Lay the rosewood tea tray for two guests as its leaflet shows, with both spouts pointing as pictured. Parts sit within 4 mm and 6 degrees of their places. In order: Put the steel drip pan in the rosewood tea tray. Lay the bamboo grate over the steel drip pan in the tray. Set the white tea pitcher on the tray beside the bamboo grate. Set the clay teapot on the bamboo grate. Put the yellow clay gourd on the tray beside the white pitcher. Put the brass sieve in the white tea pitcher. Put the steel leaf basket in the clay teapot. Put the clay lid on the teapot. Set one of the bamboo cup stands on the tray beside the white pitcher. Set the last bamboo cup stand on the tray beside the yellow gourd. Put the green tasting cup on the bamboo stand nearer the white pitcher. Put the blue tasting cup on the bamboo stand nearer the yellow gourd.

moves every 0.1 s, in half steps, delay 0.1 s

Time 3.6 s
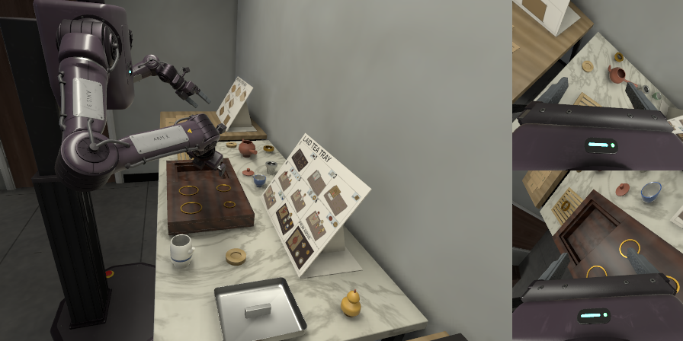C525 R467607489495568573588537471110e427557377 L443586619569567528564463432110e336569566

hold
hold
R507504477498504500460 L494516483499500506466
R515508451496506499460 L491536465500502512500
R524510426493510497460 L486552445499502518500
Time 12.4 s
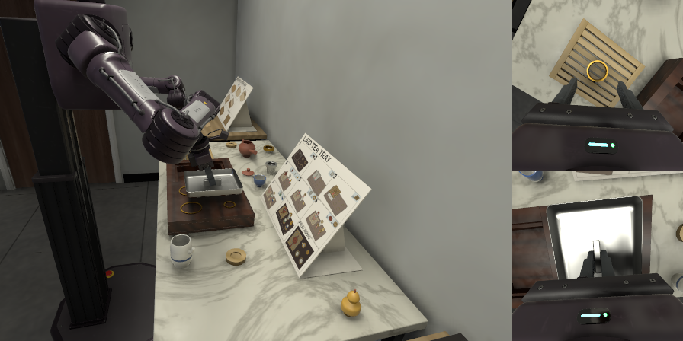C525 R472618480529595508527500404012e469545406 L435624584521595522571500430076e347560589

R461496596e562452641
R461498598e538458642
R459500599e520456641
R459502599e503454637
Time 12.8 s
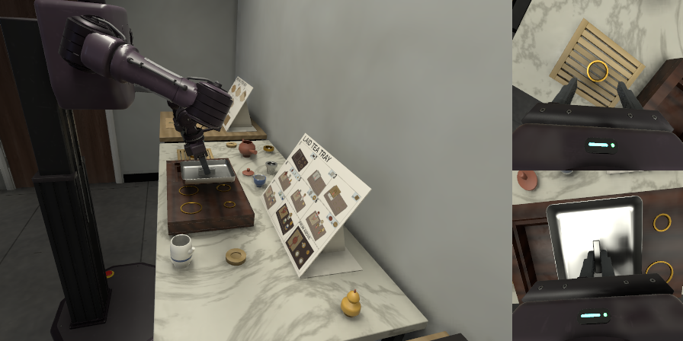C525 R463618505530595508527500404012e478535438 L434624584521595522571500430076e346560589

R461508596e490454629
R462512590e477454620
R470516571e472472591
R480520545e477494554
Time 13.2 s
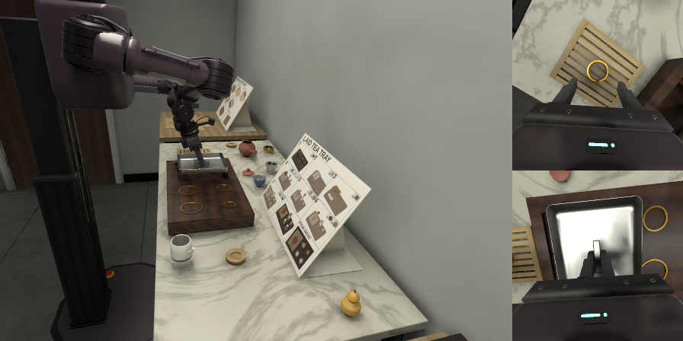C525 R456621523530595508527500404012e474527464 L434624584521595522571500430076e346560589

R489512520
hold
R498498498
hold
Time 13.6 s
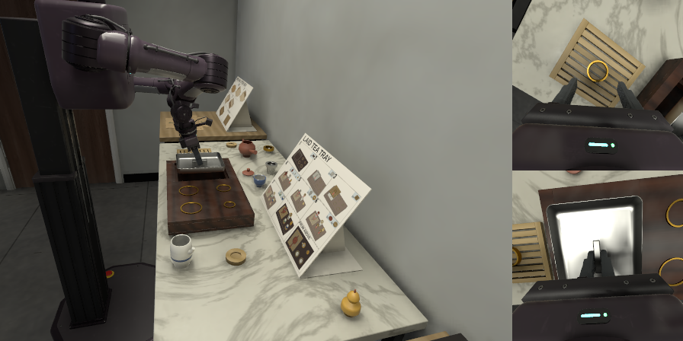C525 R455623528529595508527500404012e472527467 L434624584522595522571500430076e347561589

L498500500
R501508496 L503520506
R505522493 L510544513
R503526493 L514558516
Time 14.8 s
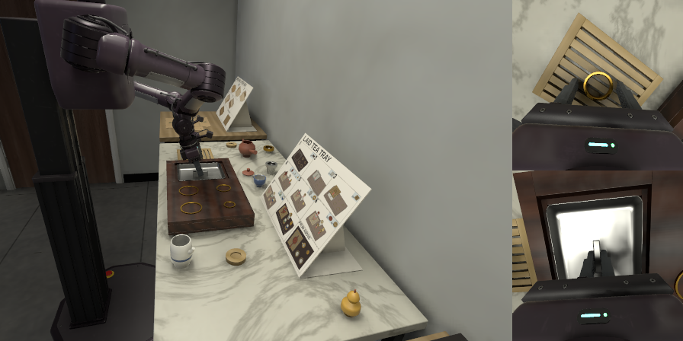C525 R455637527529595508527500404012e470534467 L439641589522595522571500430058e348559591

L498498500500500500490
L498498500500500500490
L498498498500500500490
hold
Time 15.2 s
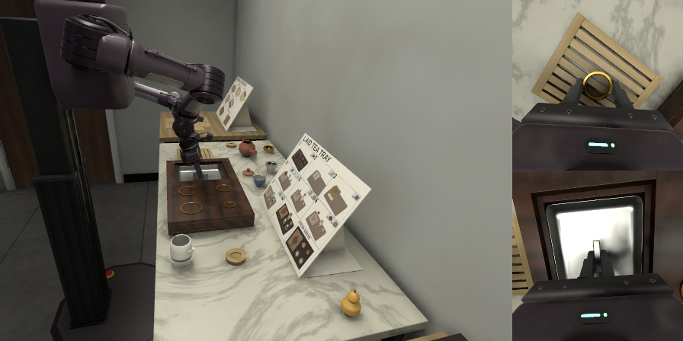C525 R455638527529595508527500404012e470534467 L439641589521595522571500430054e347559591

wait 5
R499500496 L497498494
hold
hold
L499496496
hold
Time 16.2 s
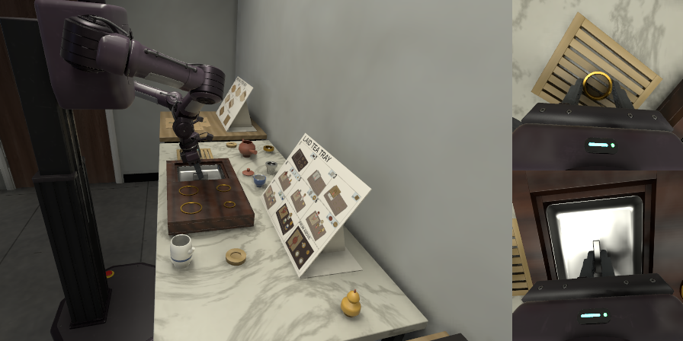C525 R455638527529595508527500404012e470535467 L438641588521595522571500430054e347559591

R498498498500500500515
hold
hold
hold
hold
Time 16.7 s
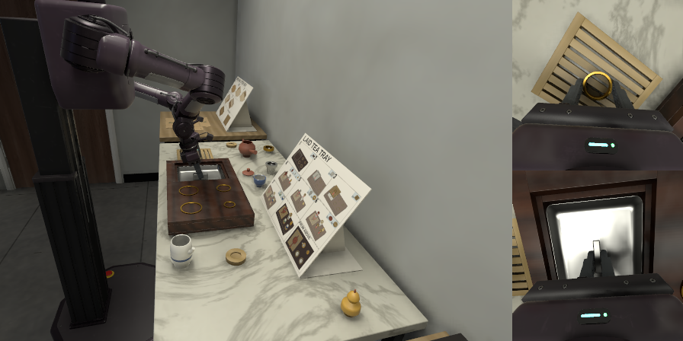C525 R455638527529595508527500404021e470535467 L439641588521595522571500430054e347559591

R499498496
hold
R495486497 L498486498500502500500
R491466495 L496470499500506500500
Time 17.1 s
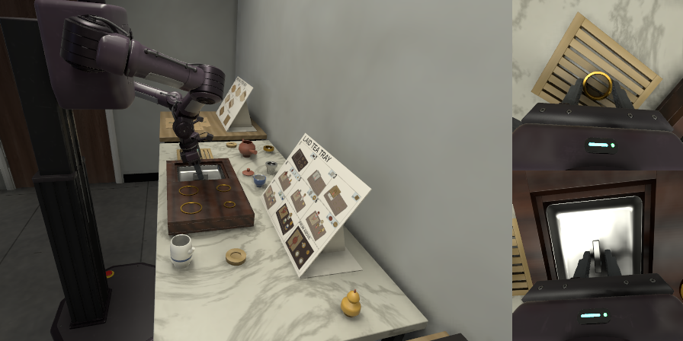C525 R455637527529595508527500404027e470534467 L439640588521595521571500429054e347559591

R495448478500506500500 L497450494500514500500
R500436454500516500540e523460479 L501432490500524500500e503492508
R508440430500522500540e527436476 L504426483500530500500
R516454411500526500540e527420474 L505428479500534500500e518478528
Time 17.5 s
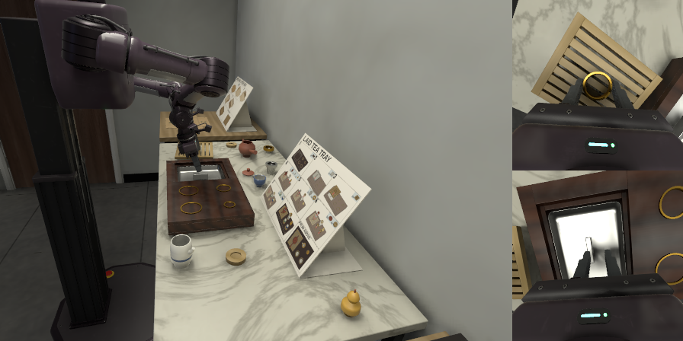C525 R456623515530595505514501401030e475525462 L439625586525595516555499417054e347556593

R518468398500528500540e525436460 L508434473502534500500e527458547
R516476397500530500540e522464444 L509442466502534500500e534444556
R514482397498532500528e517464447 L510452458500536500500e537444549
R513484395498534500500e513462448 L511460452500536500500e540454539
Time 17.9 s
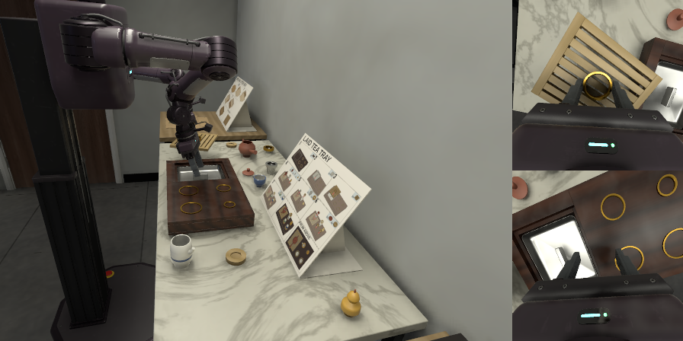C525 R459619495530595499494500400080e480513451 L441615579528595510534500406054e354545604

R511486395500534500500e513474436 L513468448500534500500e540476527
R508490396500534500500e510486426 L513478446500534500500e536496513
R508494396498536500500e505490424 L514484443500536500500e535508507
R506494398498536500500 L514490441500536498500e536516499
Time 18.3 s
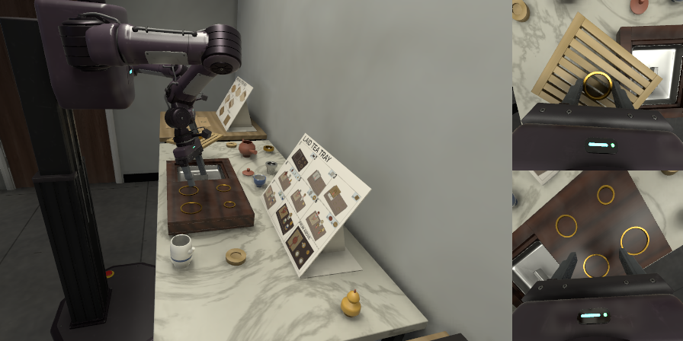C525 R462617472529595490467500406080e482508435 L444610568530595502507500400054e362543608

R502496399500534500500 L514496443500534498500e536522495
R499496395500534500500e487500397 L512500444500534500500e538522495
R499498393500534500500e476502388 L512504444500534500500e542518496
R497500393500532500500e466496386 L514506441500534500500e544516498
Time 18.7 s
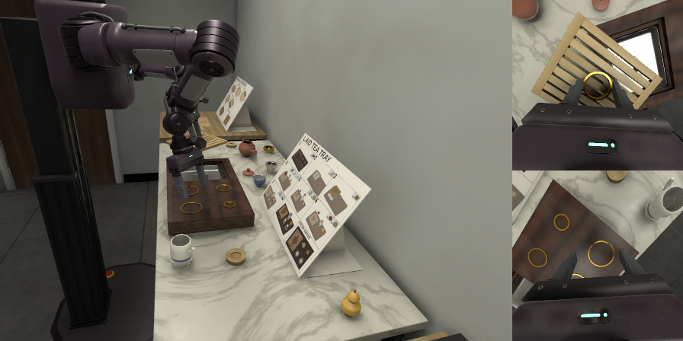C525 R462616449525595483443500418080e479507412 L448610555530595494480500402054e370547607

R495500396500532500500e446508372 L514508441500534500500e548512497
R493502396498530500500e417528354 L512510442500534500500e550510495
R487506397498526500500e388538354 L512514440498534500500e549514491
R486508399500524498500e368532369 L513518438498534500500e550520485
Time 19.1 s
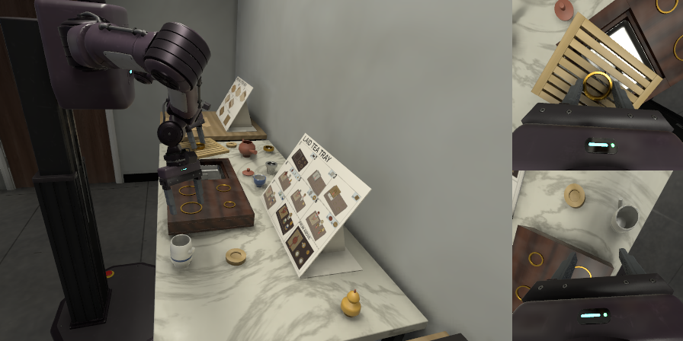C525 R461617427520595478426500433080e461512381 L451613542527595486455500411054e381550605

R488510417500520498500e377522404 L513522436500534498500e552522481
R491512439500514500500e411512444 L513526436500532498500e547526473
R495510464498508500500e452504474 L513530448500526500500e539528472
L511530462500520500500
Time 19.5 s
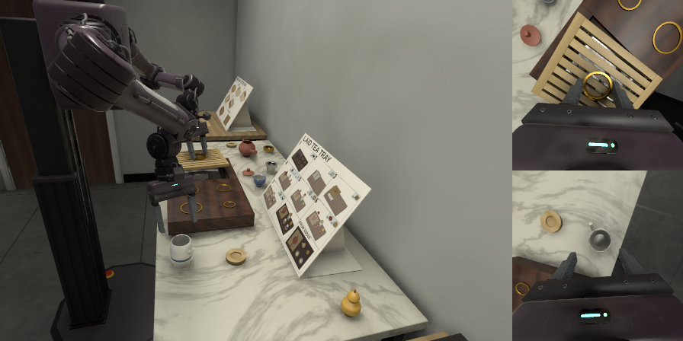C525 R459619412518595475419500441080e440515365 L454620528523595480434500425054e391556600

L505520481498512500500
L497506494
hold
L496496501
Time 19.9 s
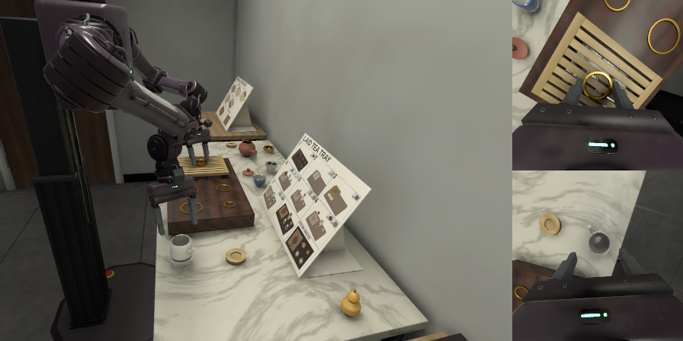C525 R459619413518595475419500442080e440515366 L455623526522595478430499428054e393557598

hold
hold
hold
R501498504 L499498504
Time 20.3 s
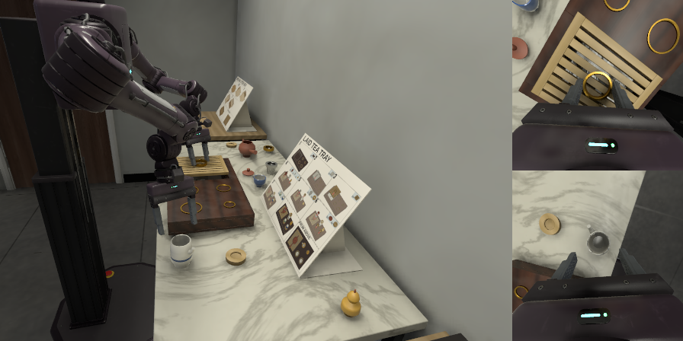C525 R459619413518595475419500442080e440515366 L455623526522595478430499428054e393557598

hold
hold
hold
R497514492500504500500 L498508502
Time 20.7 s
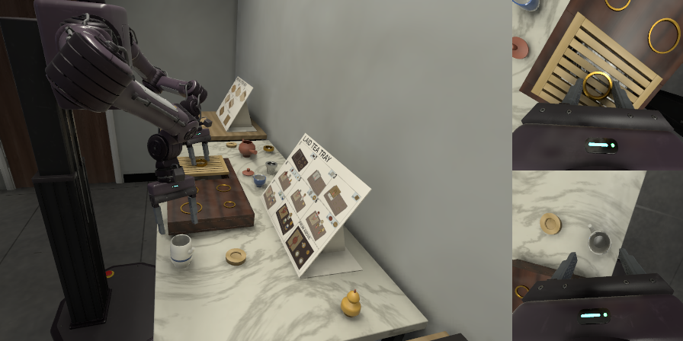C525 R459619413518595475419500442080e441515366 L455623526522595478430499428054e392557598

R500532484500508500500 L499518504
R503548479e493514497 L498518502
R507558481e498518500 L498512500
R508554483 L496510501
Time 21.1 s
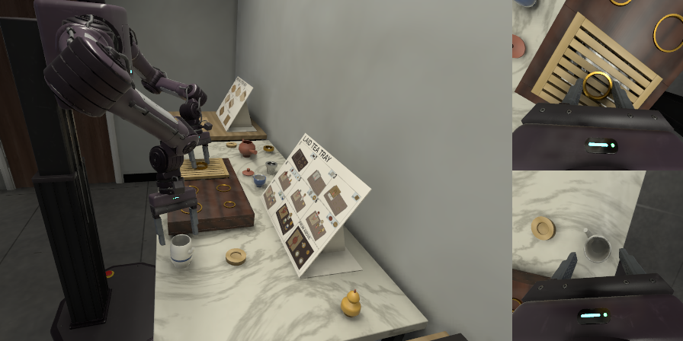C525 R460630409517595474417499445080e441518366 L456627526522595478430499428054e391558598

R509544489502500498460 L498510502
R503530493502500498460 L498512502
R500514498500500500460 L498510500
R498504500
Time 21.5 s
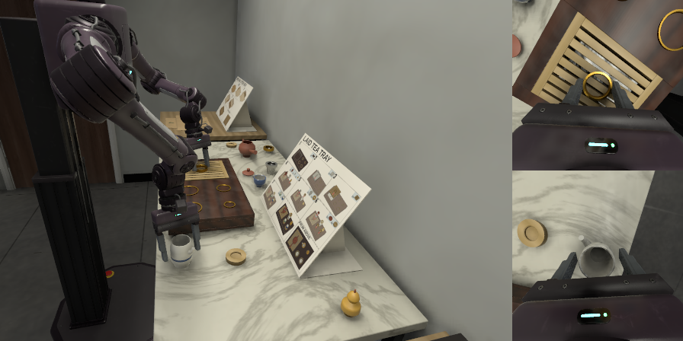C525 R462637407517595474417500445065e442520367 L456630526522595478430499428054e390558598

R498500500500500500460
R498500500500500500490
R498500500500500500490 L498498500
R498500500500500500490
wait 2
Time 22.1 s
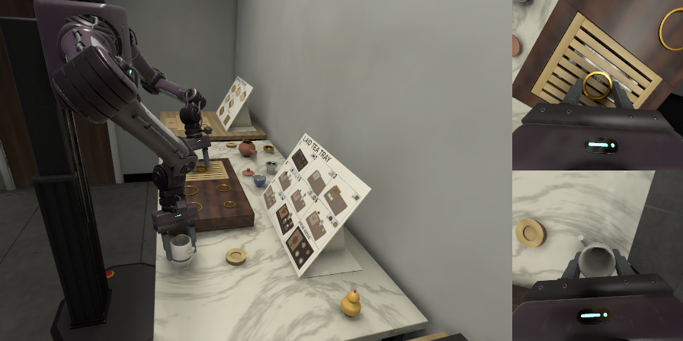C525 R462637407517595474417500445055e442520367 L456630526522595478430499428054e390558598

hold
hold
hold
L498500500500500502515
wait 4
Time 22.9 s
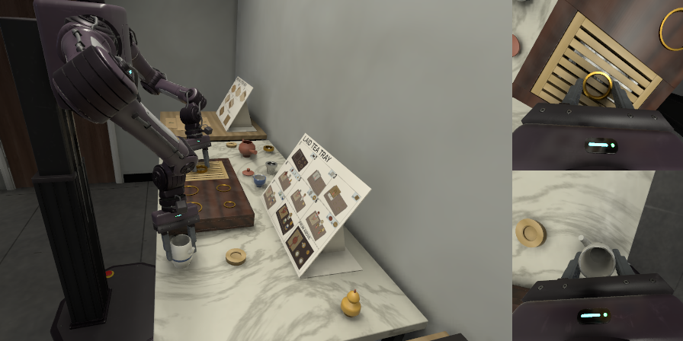C525 R462637407517595474417500445055e442520367 L456630526521595479431499428066e391559598

hold
R498492500500498500500 L497488505500498500500
R498478502500494500500 L497470510500494498500
R500466512500488500500 L505460522500484498500
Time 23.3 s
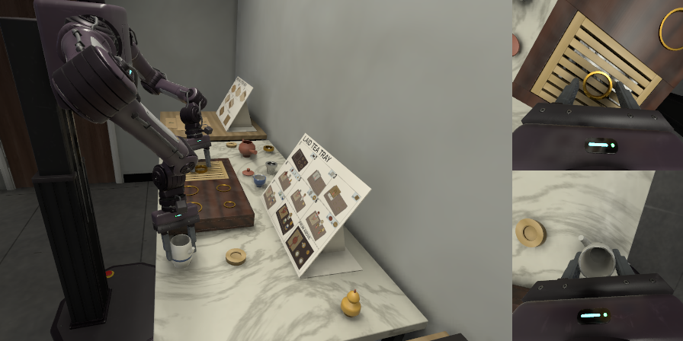C525 R462636407517595475417500444055e441519366 L456628527521595479431499427069e391558599

R504460526500478500500 L515458538498474500500
R508460539500470498500 L525464551498466500500
R509466547500466498500 L530474556500464498500
R509472549500464500500 L530482552500464498540
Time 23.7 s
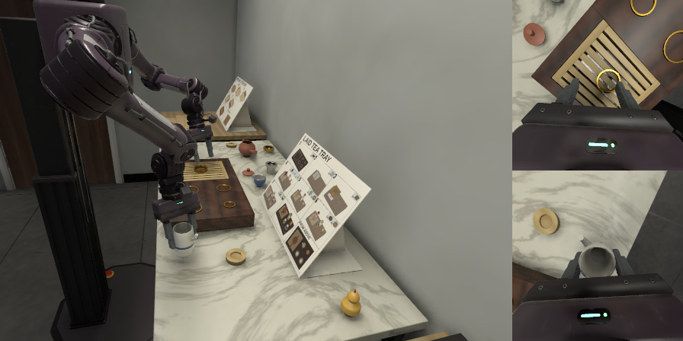C525 R464627415523595479432500427055e440518366 L461619537527595484452499413069e390554602

R507476548500464500500 L529486550500462498540
R507480548500464500500 L527488547500462498540
R506482546500464500500 L527488545500462498540
R506484544500464500500 L527490545500464498539
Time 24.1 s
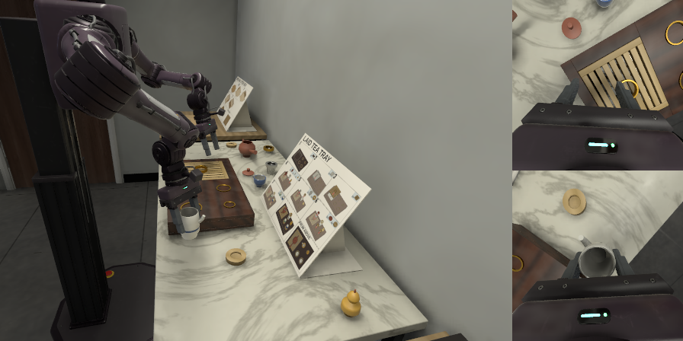C525 R466623424527595485452500412055e445518368 L467617547531595491476499403079e390552603

R506486544500464500500e522500513 L527490545502464498500
R506486544500464500500e524496513 L524492543502462500500
R506486542500464500500 L524494541500462500500
R506488542500464500500 L524494541500464498500e521488503
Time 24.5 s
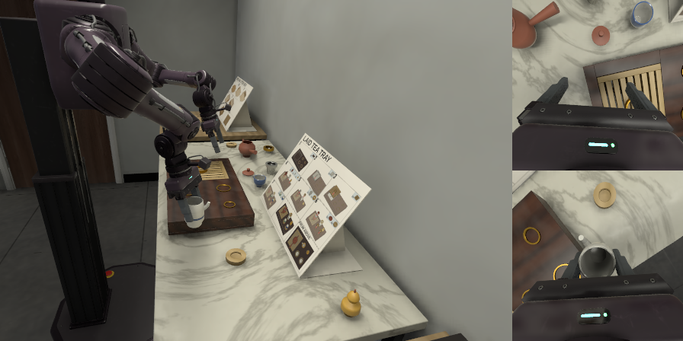C525 R467620434530595493478500402055e449518371 L473615557533594501505499400110e392552602

R506488542502464498500 L522494541502464498500e523482507
R504488542502464498500 L522494543502464498500e527480504
R504488540500464500500 L524494541500464498500e531476504
R504490540500464500500 L524494543500462498500e533478501
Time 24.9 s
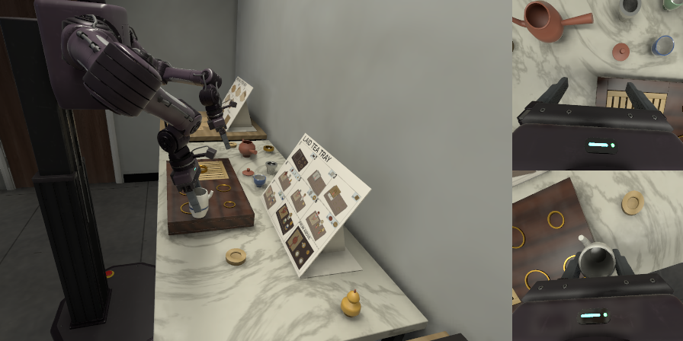C525 R469618444531595503510500401055e452518373 L479614567532594512536499407110e398547604

R506490540500464500500 L524496541500462500500e532480499
R506490540500464500500 L522498541502464500500e534476499
R504490542502464500500 L522498543502464500500e536472499
R504490540502464500500 L525498545502464498500e538474495
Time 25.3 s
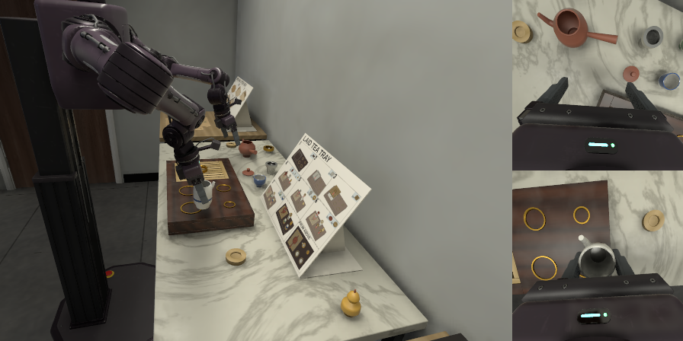C525 R471616452529595510534500406055e456518376 L484614576529594520558500419110e405541604

R504490540500464500500 L525498545502464498500e535478493
R504492542500464500500 L525500547502462500500e537480491
R504492544500464500500 L527502549502462500500e538486485
R506492544500464500500 L530504552502464498500
